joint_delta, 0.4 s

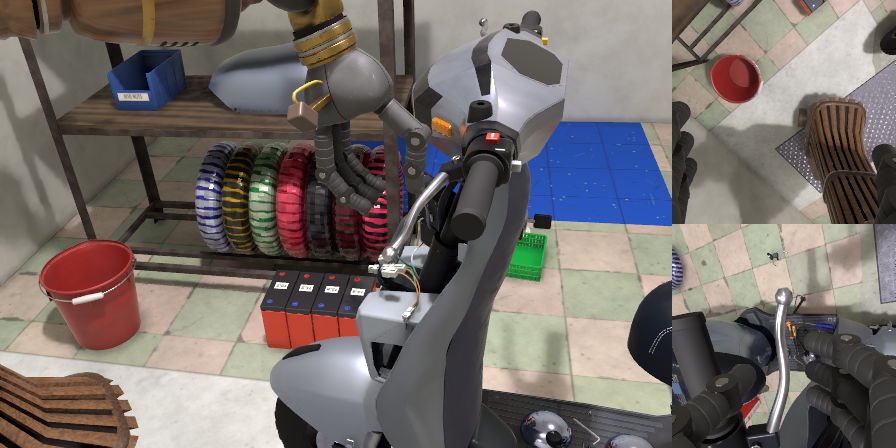R joints -6 101 87 -97 72 57, 498 -698 1031, 19 -31 -93, -53 77 -37, 36, tips 0 -30 145, 23 23 146, 0 23 146, -23 23 146. L joints -2 148 116 -36 66 -75, 435 373 1162, 0 0 -100, 0 -100 0, 126, tips 0 76 145, 23 -74 147, 0 -74 147, -23 -74 147. Torso joints 697. Camera 157 -1189 1363, 41 74 -53, 84 -53 -8

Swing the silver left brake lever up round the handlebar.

R411518475516382495487t500509500i500495500m500495500r500495500 L499500499501500499500
